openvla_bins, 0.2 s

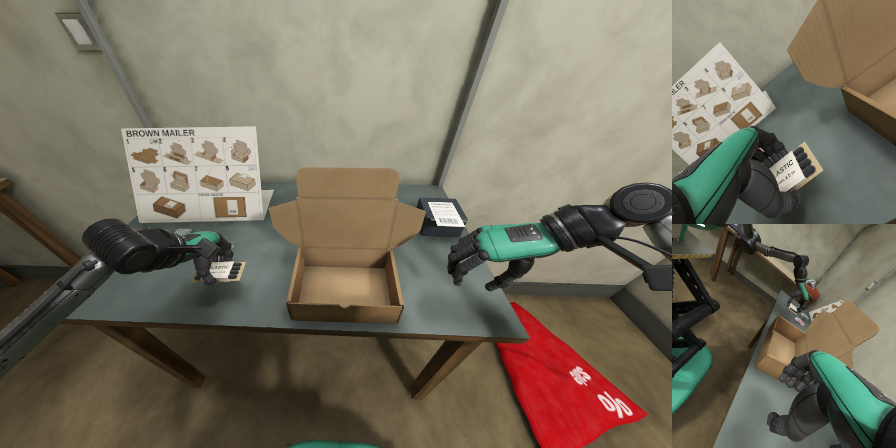R 258 107 417, -12 74 67, -97 -23 8, 45, tips 15 17 124, 21 76 125, 4 76 125, -13 77 122, -28 80 109. L -262 104 510, 4 74 67, -5 67 -74, 47, tips 15 -15 124, 20 -77 125, 4 -76 125, -12 -75 121, -28 -90 109. Base. Camera 1298, -1 -75 -66

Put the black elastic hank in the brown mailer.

128 128 128 128 128 128 118 128 128 128 128 128 128 128 128 128 128 128 128 128 128 128 162 118 119 130 136 132 86 127 127 128 128 129 128 128 128 128 128 128 128 128 128 128 128 128 128
